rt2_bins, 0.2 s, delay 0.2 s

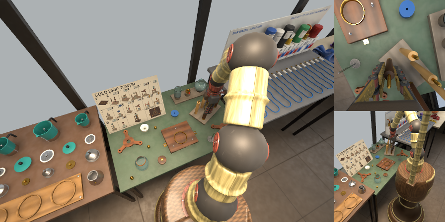R 487 -315 127, 0 0 -100, 97 -26 0, 23. Base. Head -23 55. Camera 44 159 962, 53 -22 -82, -39 -92 0

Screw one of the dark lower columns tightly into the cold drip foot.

0 129 128 135 128 128 128 229 128 128 128 128 128
